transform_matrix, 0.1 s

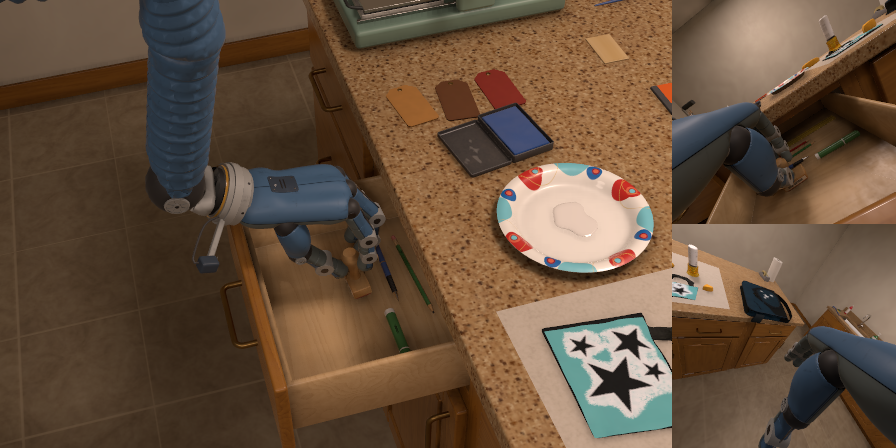R 600 27 440, 0 0 -100, 100 0 0, 154, tips 26 -17 196, 37 167 199, 7 168 200, -22 168 194. L 485 751 75, 27 26 -93, -66 -65 -37, 16, tips 26 -51 197, 37 -91 199, 7 -94 199, -22 -88 194. Camera 1004 -95 1176, -38 59 -72, 86 50 -4
right matrix: -0.002 1.000 -0.002 0.600 1.000 0.002 -0.003 0.027 -0.003 -0.002 -1.000 0.440; gripper: 0.154; thumb: 0.026 -0.017 0.196; index: 0.037 0.167 0.199; middle: 0.007 0.168 0.200; ring: -0.022 0.168 0.194
left matrix: 0.703 -0.660 0.265 0.485 -0.711 -0.652 0.262 0.751 0.000 -0.373 -0.928 0.075; gripper: 0.016; thumb: 0.026 -0.051 0.197; index: 0.037 -0.091 0.199; middle: 0.007 -0.094 0.199; ring: -0.022 -0.088 0.194

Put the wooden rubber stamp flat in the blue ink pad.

right matrix: -0.002 1.000 -0.001 0.600 1.000 0.002 -0.001 0.027 -0.001 -0.001 -1.000 0.440
left matrix: 0.703 -0.660 0.265 0.479 -0.711 -0.652 0.262 0.745 0.000 -0.373 -0.928 0.115; gripper: 0.001; thumb: 0.027 -0.059 0.195; index: 0.037 -0.086 0.198; middle: 0.007 -0.090 0.198; ring: -0.022 -0.089 0.194
